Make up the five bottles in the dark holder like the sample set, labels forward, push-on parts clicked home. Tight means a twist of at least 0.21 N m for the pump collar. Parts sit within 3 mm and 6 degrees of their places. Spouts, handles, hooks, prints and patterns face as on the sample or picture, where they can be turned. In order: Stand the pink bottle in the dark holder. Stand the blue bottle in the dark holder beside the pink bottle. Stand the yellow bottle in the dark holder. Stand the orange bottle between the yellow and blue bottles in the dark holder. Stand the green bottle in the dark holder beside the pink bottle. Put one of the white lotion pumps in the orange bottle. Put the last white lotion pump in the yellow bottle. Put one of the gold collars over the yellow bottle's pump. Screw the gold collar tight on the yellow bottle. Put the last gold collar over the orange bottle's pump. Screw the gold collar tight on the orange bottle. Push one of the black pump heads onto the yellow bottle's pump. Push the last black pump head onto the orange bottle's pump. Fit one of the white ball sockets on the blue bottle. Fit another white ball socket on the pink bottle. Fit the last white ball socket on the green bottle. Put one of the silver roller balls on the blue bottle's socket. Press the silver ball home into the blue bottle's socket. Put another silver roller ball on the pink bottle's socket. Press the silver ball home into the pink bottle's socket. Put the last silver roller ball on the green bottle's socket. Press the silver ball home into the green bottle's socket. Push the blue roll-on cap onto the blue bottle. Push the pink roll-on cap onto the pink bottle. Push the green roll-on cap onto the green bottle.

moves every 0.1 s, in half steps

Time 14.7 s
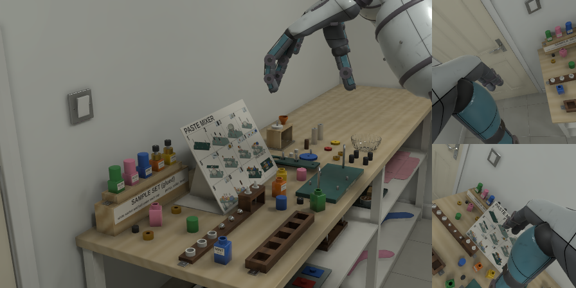C518 R574555641501600500401501516119t521486652i534630654m509630655e656556724 L545551503500600500599500484119t521514652i530370654m506370654e618583443

B513533508
B514535508
B515537509
B516539509
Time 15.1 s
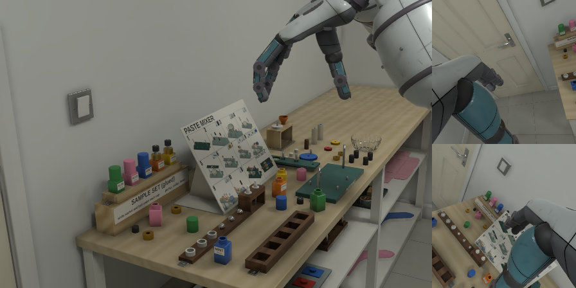C518 R564555623501600500401501513119t521486652i534630654m509630655e644556709 L538551485500600500599500486119t521514652i530370654m506370654e613583427

B516540509
B517541510
B517542510
B517542510
